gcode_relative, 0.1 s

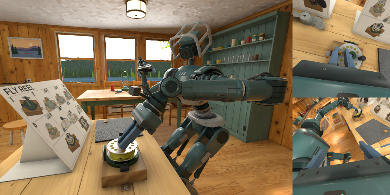R 291 -157 287, -4 90 -43, 97 -7 -23, 110. L 525 488 105, 68 5 -73, 7 -100 0, 19. Base. Camera 547 861 305, -23 -96 -18, -97 23 1

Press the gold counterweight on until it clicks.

G4 P0
